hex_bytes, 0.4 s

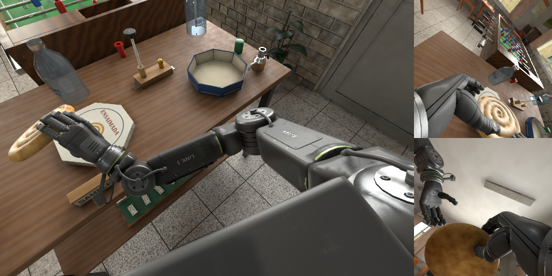R -322 334 227, -90 11 42, -10 -99 5, 23, tips 13 25 103, 18 60 105, 3 61 104, -11 61 102, -23 59 92. L -452 285 174, 67 27 69, 71 -50 -49, 70, tips 13 2 105, 18 -80 106, 3 -80 106, -10 -81 102, -24 -82 89. Base. Camera 515, 0 84 54, 100 0 0

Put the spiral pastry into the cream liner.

4257A869C81A5F3859E5280080080080080080080080080080080080080080080080080080080080080022E800800800800800800800800800800800800800800800800800800
